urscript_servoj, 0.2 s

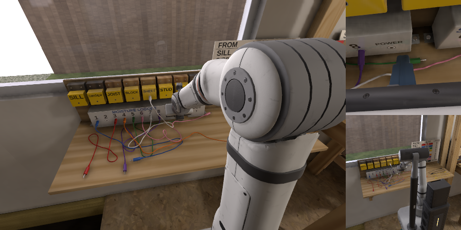R joints -5 6 124 -14 11 17, 591 34 59, 65 1 -76, 1 -100 0, 0. Torso joints 270. Base. Head -9 38. Camera 9 137 514, 78 -12 -61, -15 -99 0
servoj([-0.0825, 0.0985, 2.1562, -0.2444, 0.1910, 0.2946])
rq_move(255)
set_torso([0.270])
set_base([0.000, 0.000, 0.0000])
set_head([-0.1520, 0.6598])

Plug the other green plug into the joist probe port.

servoj([-0.0884, 0.1192, 2.1836, -0.5772, 0.1005, 0.6349])
set_base([0.000, 0.000, 0.0001])
